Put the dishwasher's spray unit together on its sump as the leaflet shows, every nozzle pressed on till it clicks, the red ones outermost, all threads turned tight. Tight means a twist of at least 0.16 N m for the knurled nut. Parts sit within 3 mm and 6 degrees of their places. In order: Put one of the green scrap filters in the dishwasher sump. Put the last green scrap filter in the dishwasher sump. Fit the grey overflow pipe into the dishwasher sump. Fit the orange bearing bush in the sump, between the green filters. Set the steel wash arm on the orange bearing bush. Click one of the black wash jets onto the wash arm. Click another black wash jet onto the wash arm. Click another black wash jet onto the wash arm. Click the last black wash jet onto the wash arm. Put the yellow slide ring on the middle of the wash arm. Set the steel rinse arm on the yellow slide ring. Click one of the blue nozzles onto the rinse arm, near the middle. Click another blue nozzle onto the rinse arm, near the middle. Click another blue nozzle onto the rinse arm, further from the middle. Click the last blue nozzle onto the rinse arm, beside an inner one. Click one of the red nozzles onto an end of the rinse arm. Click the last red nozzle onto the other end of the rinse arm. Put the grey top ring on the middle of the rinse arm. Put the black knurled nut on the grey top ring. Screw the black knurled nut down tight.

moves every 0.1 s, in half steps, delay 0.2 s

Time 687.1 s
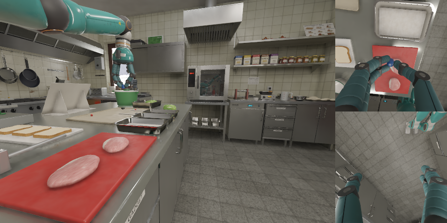C511 R628445194499600499431500572126t500425646i512574647m488574647e572412154 L452496407495600502597505476006t500513646i512490647m488490647e433457337

B484523498
B484524497
B483526497
B482527497
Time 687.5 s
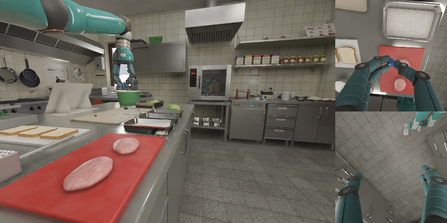C510 R625447195499600499429500571126t500425646i512574647m488574647e571414154 L445498404495600501597505478006t500513646i512490647m488490647e428459334

B481528497
B481530497
B480531497
B479532496
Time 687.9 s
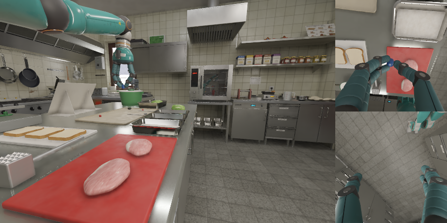C510 R629445193499600499430500571126t500425646i512574647m488574647e573412153 L451496404495600501597505477006t500513646i512490647m488490647e431457334

B478532496
B478533496
B477534497
B477535497
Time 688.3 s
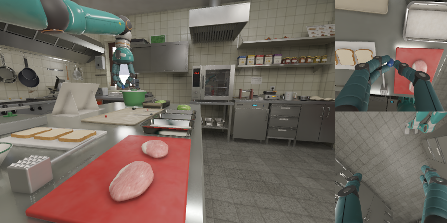C510 R627447194499600499429500571126t500425646i512574647m488574647e573414153 L448498403495600501597505478006t500513646i512490647m488490647e431458333

B476536496
B475537496
B475538496
B475539496
